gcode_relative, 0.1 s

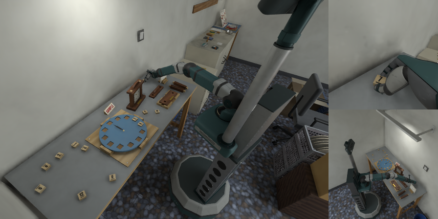R 886 48 20, 38 48 -79, 79 -62 0, 15, tips 15 26 125, 15 67 125, 6 43 73. Base. Camera -206 744 847, 54 -49 -68, -61 -79 9

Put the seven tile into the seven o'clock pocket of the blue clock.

G91 G1 X0.0 Y0.0 Z6.7 A0.0 B0.0 C0.0 S0.4
